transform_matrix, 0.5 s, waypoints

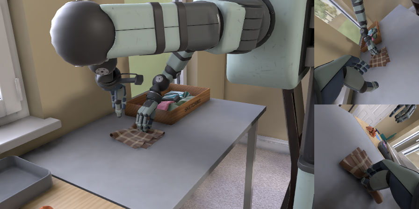R 504 -60 752, 2 16 -99, -1 99 16, 0, tips 14 37 102, 17 51 105, 4 50 104, -10 46 103. L 408 184 933, 5 -8 -100, -54 84 -9, 40, tips 12 -13 104, 18 -66 105, 3 -65 106, -10 -66 102. Base. Camera -142 781 1223, 54 -77 -33, -83 -56 -4
right matrix: -1.000 -0.011 0.025 0.504 -0.007 0.987 0.160 -0.060 -0.026 0.160 -0.987 0.752; gripper: 0.000; thumb: 0.014 0.037 0.102; index: 0.017 0.051 0.105; middle: 0.004 0.050 0.104; ring: -0.010 0.046 0.103
left matrix: -0.844 -0.535 0.047 0.408 -0.537 0.840 -0.081 0.184 0.003 -0.093 -0.996 0.933; gripper: 0.040; thumb: 0.012 -0.013 0.104; index: 0.018 -0.066 0.105; middle: 0.003 -0.065 0.106; ring: -0.010 -0.066 0.102
base: 0.000 0.000 0.000

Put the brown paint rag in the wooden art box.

right matrix: -1.000 -0.010 0.022 0.505 -0.006 0.988 0.154 -0.057 -0.023 0.154 -0.988 0.765; thumb: 0.015 0.052 0.095; index: 0.016 0.038 0.100; middle: 0.003 0.046 0.103
left matrix: -0.843 -0.536 0.042 0.408 -0.538 0.840 -0.074 0.184 0.004 -0.085 -0.996 0.932; thumb: 0.012 -0.013 0.105; ring: -0.010 -0.067 0.102
